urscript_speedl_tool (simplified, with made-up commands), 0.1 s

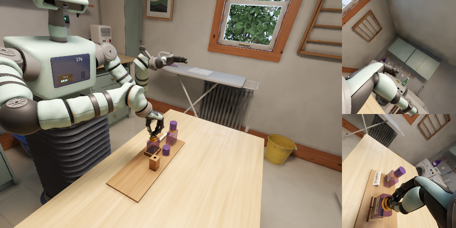R -31 402 597, 0 100 -1, 88 0 47, 10, tips 13 26 105, 20 48 106, 6 48 106. L 32 143 756, 41 -7 -91, -89 19 -42, 81, tips 13 10 103, 18 -89 104, 3 -89 105. Camera 518, 4 46 89, 100 -10 0

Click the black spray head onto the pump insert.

right: speedl(in_tool([0.000, 0.000, 0.000, 0.00, 0.00, 0.00]), a=5)
right: rq_move(255)
right: set_thumb([0.004, 0.060, -0.015])
right: set_index([-0.003, 0.017, -0.007])
right: set_middle([-0.005, -0.023, -0.012])
left: speedl(in_tool([0.000, 0.000, 0.000, 0.00, 0.00, 0.00]), a=5)
left: rq_move(0)
left: set_thumb([0.000, 0.000, 0.000])
left: set_index([0.000, 0.000, 0.000])
left: set_middle([0.000, 0.000, 0.000])
